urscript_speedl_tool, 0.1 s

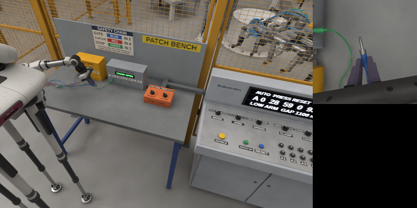R -463 990 1219, 41 91 -3, -8 0 -100, 12. Base. Camera 1994, 3 70 71, 100 -4 0

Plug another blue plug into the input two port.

speedl(in_tool([0.115, 0.002, 0.050, 0.45, -0.07, -0.87]), a=5)
rq_move(255)
set_base([0.000, 0.000, 0.00])
